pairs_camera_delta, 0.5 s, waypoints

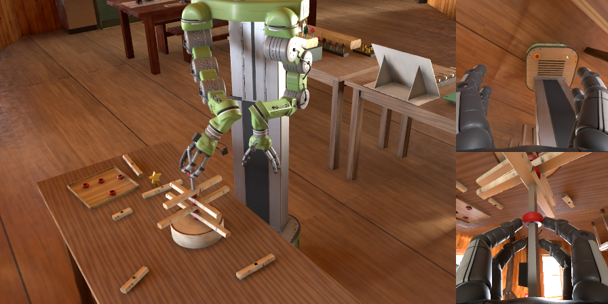R -143 60 1670, -58 78 24, 27 46 -85, 27, tips 18 -20 147, 18 23 147, -18 17 146, -18 -18 147. L 143 57 2035, 6 87 49, -89 -18 43, 126, tips 18 74 147, 18 -74 147, -18 -74 147, -18 74 147. Base. Camera 1131, -6 -87 -48

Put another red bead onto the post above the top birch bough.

R: position x=+4 y=+54 z=+29 rotation rx=-0.3 ry=+0.0 rz=-0.2 grip=-4 thumb thumb_x=+0 thumb_y=+1 thumb_z=+0 index index_x=+0 index_y=-2 index_z=+0 middle middle_x=+0 middle_y=+0 middle_z=+0 ring ring_x=+0 ring_y=+0 ring_z=+0 | L: position x=+0 y=+0 z=+0 rotation rx=-0.1 ry=+0.0 rz=+0.0 | base forward=+0 left=+0 turn_left=+0.0
